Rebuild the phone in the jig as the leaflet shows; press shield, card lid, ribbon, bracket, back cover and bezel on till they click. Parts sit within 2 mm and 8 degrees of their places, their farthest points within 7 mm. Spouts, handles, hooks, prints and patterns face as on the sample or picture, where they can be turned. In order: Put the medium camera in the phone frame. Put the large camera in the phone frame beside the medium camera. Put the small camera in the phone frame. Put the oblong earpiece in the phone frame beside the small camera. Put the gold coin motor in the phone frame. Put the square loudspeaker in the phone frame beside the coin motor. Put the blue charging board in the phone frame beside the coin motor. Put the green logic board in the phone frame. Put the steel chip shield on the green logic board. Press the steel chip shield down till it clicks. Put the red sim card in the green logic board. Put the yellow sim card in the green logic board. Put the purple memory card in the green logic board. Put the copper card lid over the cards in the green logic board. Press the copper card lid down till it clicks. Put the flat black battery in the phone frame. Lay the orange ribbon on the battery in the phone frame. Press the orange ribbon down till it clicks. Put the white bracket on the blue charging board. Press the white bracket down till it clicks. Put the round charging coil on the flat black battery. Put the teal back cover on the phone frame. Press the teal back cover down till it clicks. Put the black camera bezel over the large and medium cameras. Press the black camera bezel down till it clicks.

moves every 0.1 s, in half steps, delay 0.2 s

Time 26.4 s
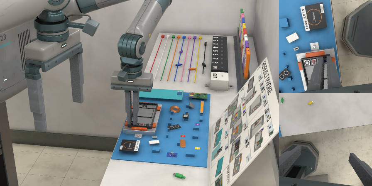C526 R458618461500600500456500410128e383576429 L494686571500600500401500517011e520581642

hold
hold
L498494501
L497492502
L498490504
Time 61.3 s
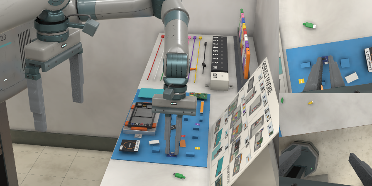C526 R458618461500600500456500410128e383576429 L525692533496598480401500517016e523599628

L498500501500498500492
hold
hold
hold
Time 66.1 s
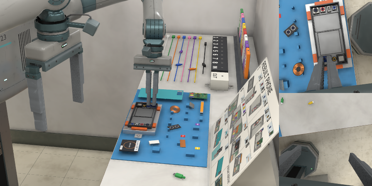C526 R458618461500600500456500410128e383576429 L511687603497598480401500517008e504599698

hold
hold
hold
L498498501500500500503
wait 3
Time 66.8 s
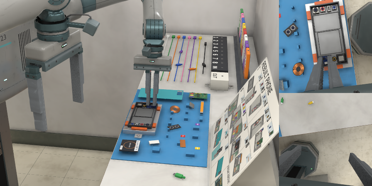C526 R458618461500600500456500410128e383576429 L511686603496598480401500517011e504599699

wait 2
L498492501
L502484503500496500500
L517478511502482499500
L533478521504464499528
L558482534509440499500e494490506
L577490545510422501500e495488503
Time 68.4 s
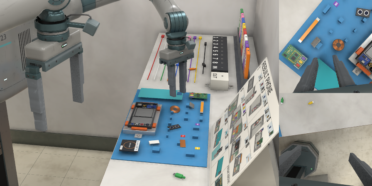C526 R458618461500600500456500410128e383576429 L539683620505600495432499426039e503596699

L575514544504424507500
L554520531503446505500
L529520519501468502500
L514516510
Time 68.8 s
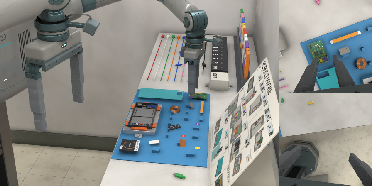C526 R458618461500600500456500410128e383576429 L553684627501600500474500404039e506597696

hold
hold
hold
hold
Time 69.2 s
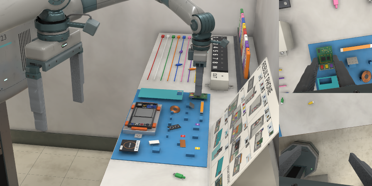C526 R458618461500600500456500410128e383576429 L556687629500600500484500401039e506598695

L497504499
L497510499
L497514499
L497514499e506502491
L497512499e506502491
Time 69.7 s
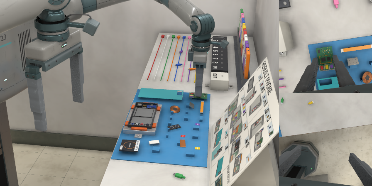C526 R458618461500600500456500410128e383576429 L556688629500600500483500401039e506598695

L497508499e504496492
Le502500496
hold
hold
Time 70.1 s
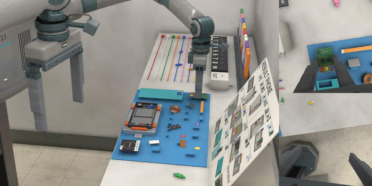C526 R458618461500600500456500410128e383576429 L556690629500600500483500401039e507598694

L498500501500500500486
hold
L498500501
hold
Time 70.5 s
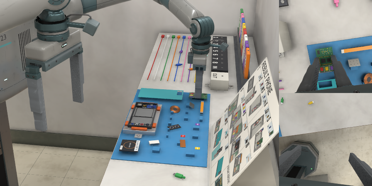C526 R458618461500600500456500410128e383576429 L556690629500600500483500401032e507598694

L498500501500500500492
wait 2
L497492499
L492482496
L477464479
L455450460
L427452433e508474480
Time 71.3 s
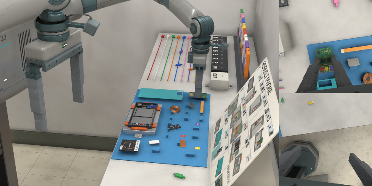C526 R458618461500600500456500410128e383576429 L555689628500600500483500401032e506598695

L404462412e515472468
L388476399e522472454
L382488393e528474444
L380494390
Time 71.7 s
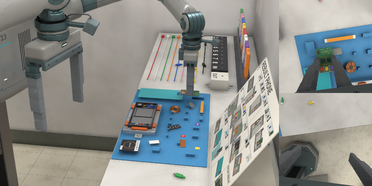C526 R458618461500600500456500410128e383576429 L543682616501600500483501401032e508593691

L378498391
L380498390498500504500
L378498391e538482398
L382498393e536480388
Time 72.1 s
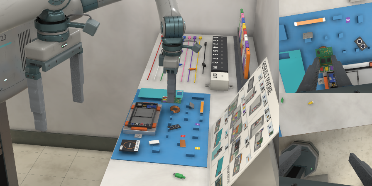C526 R458618461500600500456500410128e383576429 L524682599501600501483501401032e513590680

L387498397
L407500417
L433502441
L460508469
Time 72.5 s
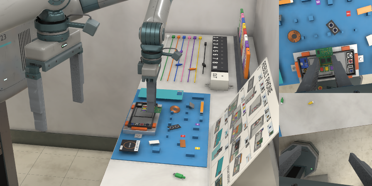C526 R458618461500600500456500410128e383576429 L507682583500600500483500401032e518587662

L481514486
L492516496
L497514499
hold
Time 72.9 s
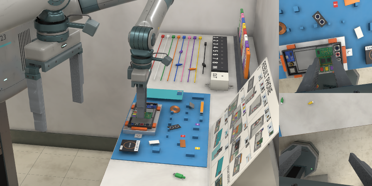C526 R458618461500600500456500410128e383576429 L502684579499600500484500401032e520588657

hold
hold
hold
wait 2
L499498503
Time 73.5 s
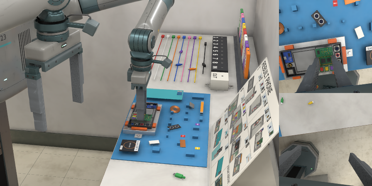C526 R458618461500600500456500410128e383576429 L502685578499600500483500401032e520588657

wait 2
L499504503500500500509
L499510503501500502500
L499514503
L498512501
hold
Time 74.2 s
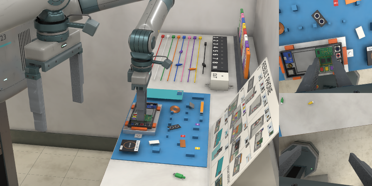C526 R458618461500600500456500410128e383576429 L502686579499600500483500401032e520589656

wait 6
L500498500
hold
hold
hold
L499500503500500500510
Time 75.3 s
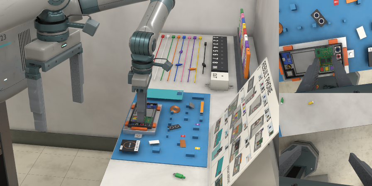C526 R458618461500600500456500410128e383576429 L502687578498600500483500401033e521590656

L499500503500500500503
hold
hold
hold
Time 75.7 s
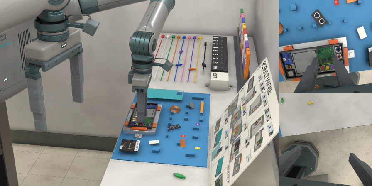C526 R458618461500600500456500410128e383576429 L502687579498600500483500401036e521590656

L498498501
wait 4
L499492503
L503488505
L520484516499500503500
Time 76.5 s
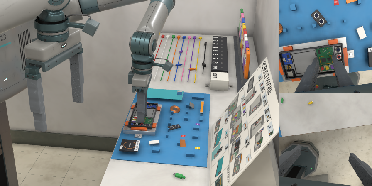C526 R458618461500600500456500410128e383576429 L502687578498600500483500401036e521590656

L541486530500500507500e491498537
L572490551502500513500
L597494570502500518500
L614498583502500521500
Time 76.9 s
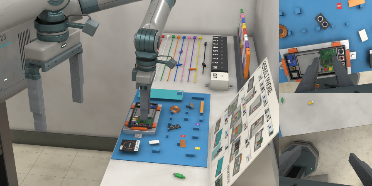C526 R458618461500600500456500410128e383576429 L507685582495600501483500401036e519589661

L623498589503500522500
L626498589503500522500e490526543
L626498589503500522500e495520522
L622502587503500522500
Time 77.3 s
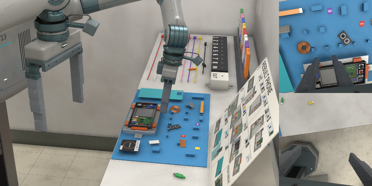C526 R458618461500600500456500410128e383576429 L526685595483599502483499401036e517594673

L613508581503500519500
L592516567503502515500
L564522546502502511500
L535520527
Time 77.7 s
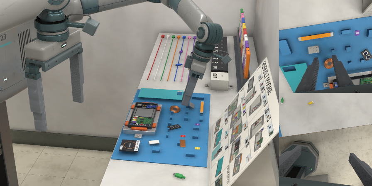C526 R458618461500600500456500410128e383576429 L545686608471596503484498401036e517598673

L515516512
L505508504502500499500
hold
hold
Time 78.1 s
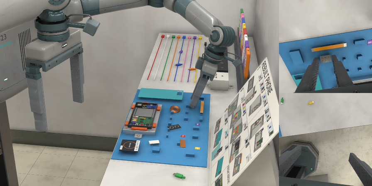C526 R458618461500600500456500410128e383576429 L549689611468595504483498401036e518600672

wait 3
L497498499
hold
hold
L497502499504500502500
L496508501505500504500
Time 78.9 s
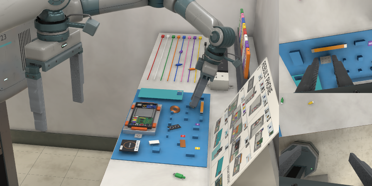C526 R458618461500600500456500410128e383576429 L549689611469595504483499401036e518600672

L496512501506500506500
L496514501
L497512499
L498508501
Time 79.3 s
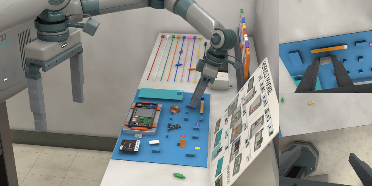C526 R458618461500600500456500410128e383576429 L549691611467594506483501401036e519601669

hold
L498500501
hold
L498498501499500498487
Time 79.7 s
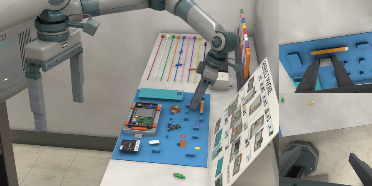C526 R458618461500600500456500410128e383576429 L549692611466594507483501401036e519602668

hold
hold
L497498499500500500500
hold
L497498499500500500492
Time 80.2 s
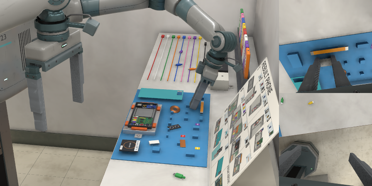C526 R458618461500600500456500410128e383576429 L549692611467594506483501401029e519602669

hold
L498498501
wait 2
L497492499
L493482497
L477466487500500493500
L457452471497500485500e489458519
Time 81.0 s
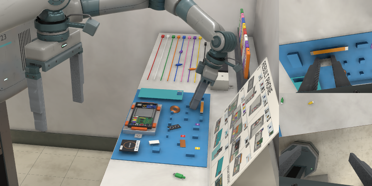C526 R458618461500600500456500410128e383576429 L549692611467594506483501401029e519602669

L425448449495500474500
L400452432494500468500
L381468418493500464500
L372482412491500461500
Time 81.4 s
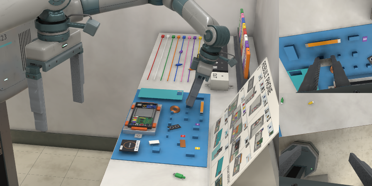C526 R458618461500600500456500410128e383576429 L542685606476597505483501401029e517595673

L371492410490500459500
L370496411490500459500e513466439
L373496413489500462500e518464414
L382498419491500465500
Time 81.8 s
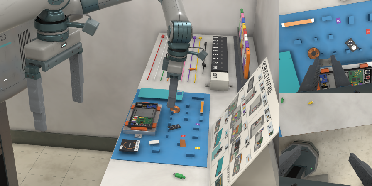C526 R458618461500600500456500410128e383576429 L523682592498600502483502401029e517589670

L406498437491500472500
L435500456494500480500
L464506478
L485510491
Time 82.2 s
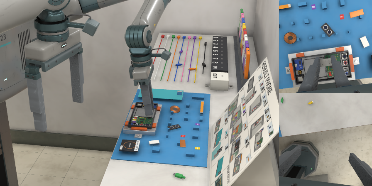C526 R458618461500600500456500410128e383576429 L506682580517598498483501401029e520585655

L494512499
L498510501
L498506501
hold
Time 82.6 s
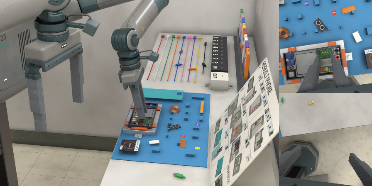C526 R458618461500600500456500410128e383576429 L503684578520598497484500401029e520586652

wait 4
L499498503
hold
hold
L499504503500500500509
L501510502501500497500
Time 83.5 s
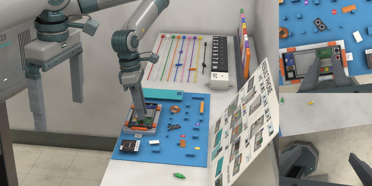C526 R458618461500600500456500410128e383576429 L503684578520598497484500401029e520586652

L501512502
L501510502
hold
hold
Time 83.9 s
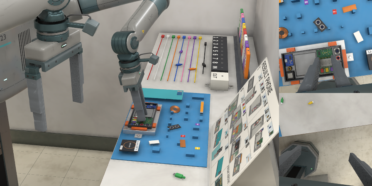C526 R458618461500600500456500410128e383576429 L503686578521598497484500401030e521587652

hold
hold
L498498501500500500510
L498498501500500500503
hold
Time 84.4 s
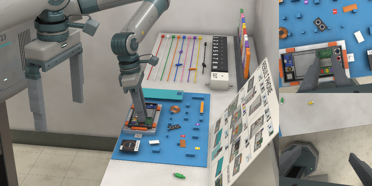C526 R458618461500600500456500410128e383576429 L503686578521598497484500401030e521588652

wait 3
L499496503
L499492503501500502500
L497490502502500511500
L495490503504500524467
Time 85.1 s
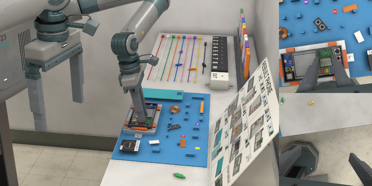C526 R458618461500600500456500410128e383576429 L503686578521598497484501401033e521587652

L492494503505500533500
L492496503504500536500
L492500503503500527500
L494500502
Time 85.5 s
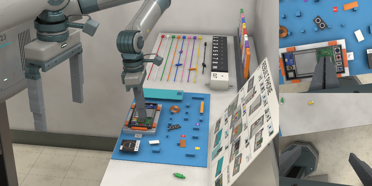C526 R458618461500600500456500410128e383576429 L503685578510600499483501401000e520588655

L496504501e501502497
L496508501
L498512501
L498514501
